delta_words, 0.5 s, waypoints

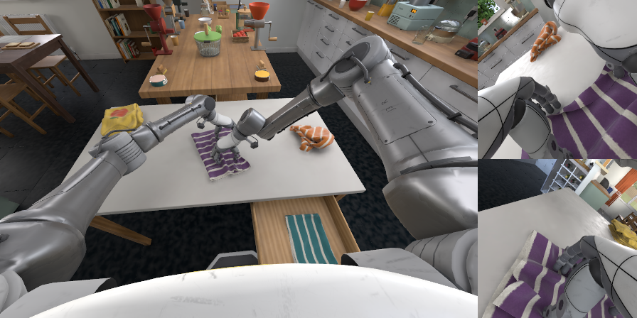R -57 597 444, -1 100 1, -99 -1 -17, 63, tips 12 11 134, 24 88 136, 6 92 135, -11 89 131. L -63 597 586, 2 100 1, -99 2 -17, 72, tips 11 -6 135, 25 -94 135, 7 -95 135, -12 -95 132. Base. Camera 1414, 0 80 60, 100 0 0

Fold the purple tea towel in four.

R down 3 near 1 tipnear 1 cw 1 close 4t500502500i500499500m500499500r500496500 L left 1 down 1 away 1 tipright 1 close 29t501482499i499513500m500509500r500509500 B500500500
